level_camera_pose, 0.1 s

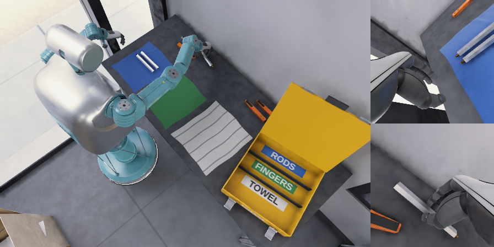R 62 1305 1010, 0 100 -1, 87 1 49, 14, tips 15 32 124, 21 60 125, 4 61 125. L -468 1255 1063, -1 100 1, -71 0 -71, 36, tips 15 -21 124, 21 -72 125, 4 -72 125. Base. Camera 1339, -4 92 39, 100 4 0
R516826502500600499587501549014t500500500i500500500m500500500 L383814516499600501429500429036t500500500i500500500m500500500 B500500500

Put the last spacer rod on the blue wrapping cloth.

R515825502500600500587501549000t501514496i499491497m500496498 Lt500501500
